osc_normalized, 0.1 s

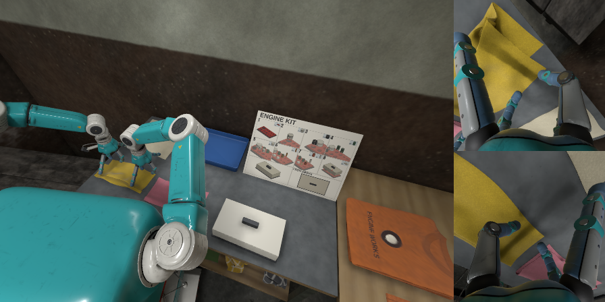R 445 28 29, 1 0 -100, -28 -96 -1, 42, tips 0 -28 123, 96 0 109, 0 28 123, -96 0 109. L 491 200 28, 2 0 -100, 21 98 1, 41, tips 0 27 123, 96 0 109, 0 -28 123, -92 0 112. Base. Camera -98 -379 782, 69 5 -72, 11 -99 3

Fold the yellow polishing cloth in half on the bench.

[-0.003, -0.001, -0.002, 0.000, 0.001, 0.011, 0.33, 0.000, 0.000, 0.000, 0.000, 0.000, 0.000, 0.000, 0.000, 0.000, 0.000, 0.000, 0.000, 0.000, 0.000, -0.004, 0.000, 0.003, 0.014, 0.34, 0.000, 0.000, 0.000, 0.000, 0.000, 0.000, 0.000, 0.000, 0.000, 0.000, 0.000, 0.000, 0.000, 0.000, 0.000]
